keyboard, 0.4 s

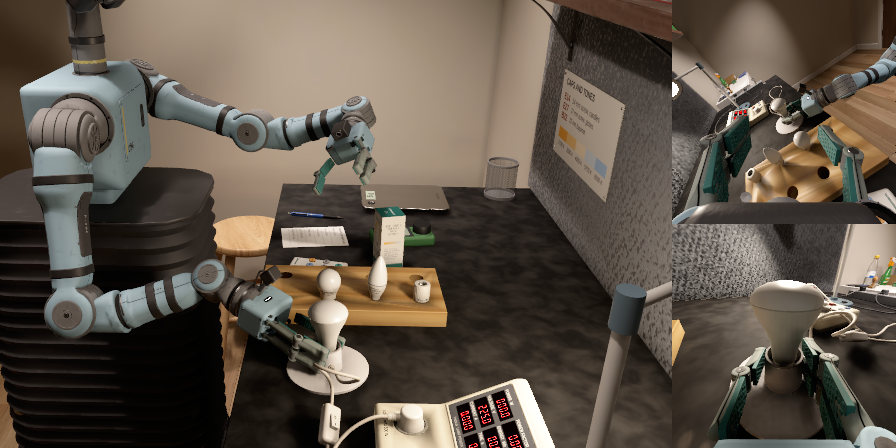R -6 607 885, 83 24 -50, -50 -3 -86, 45. L 15 425 1170, -18 30 -94, -84 45 31, 85. Camera 646, 1 40 91, 100 -2 0

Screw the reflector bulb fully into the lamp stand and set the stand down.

R> x15 L> d1 f1 s1
